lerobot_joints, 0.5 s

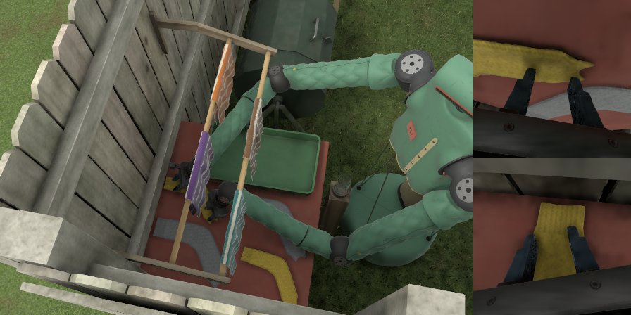R joints 66 30 -73 71 -142 59 53, 1076 -223 21, 64 -6 -77, -10 -100 0, 38. L joints 46 3 -40 78 12 -88 40, 963 -53 23, 50 1 -87, -3 100 0, 41. Torso joints 729. Base. Camera 842 547 1820, -3 -41 -91, -97 24 -8
{"right_j1.pos": 65.8, "right_j2.pos": 30.3, "right_j3.pos": -72.8, "right_j4.pos": 70.8, "right_j5.pos": -142.4, "right_j6.pos": 59.5, "right_j7.pos": 52.9, "right_grip.pos": 35, "left_j1.pos": 45.8, "left_j2.pos": 3.3, "left_j3.pos": -40.4, "left_j4.pos": 77.9, "left_j5.pos": 11.7, "left_j6.pos": -88.0, "left_j7.pos": 39.9, "left_grip.pos": 38, "t1.pos": 729.3, "forward.pos": 0.0, "left.pos": 0.0, "turn_left.pos": 0.0}

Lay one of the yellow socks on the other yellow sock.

{"right_j1.pos": 65.5, "right_j2.pos": 30.3, "right_j3.pos": -72.8, "right_j4.pos": 70.4, "right_j5.pos": -142.6, "right_j6.pos": 59.1, "right_j7.pos": 52.9, "right_grip.pos": 35, "left_j1.pos": 45.6, "left_j2.pos": 3.2, "left_j3.pos": -40.6, "left_j4.pos": 77.6, "left_j5.pos": 11.5, "left_j6.pos": -87.5, "left_j7.pos": 39.9, "left_grip.pos": 35, "t1.pos": 729.2, "forward.pos": 0.1, "left.pos": 0.0, "turn_left.pos": 0.0}
